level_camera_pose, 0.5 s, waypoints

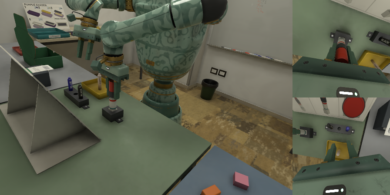R -250 239 759, -15 94 -31, -92 -2 39, 34. L -95 320 586, -1 100 0, -75 -1 66, 30. Base. Camera 420, 4 48 87, 100 -9 0
R437560440485594469408498539034 L476580396499600500425499566030 B500500500

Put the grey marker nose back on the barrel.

L476580396500600500448500585000
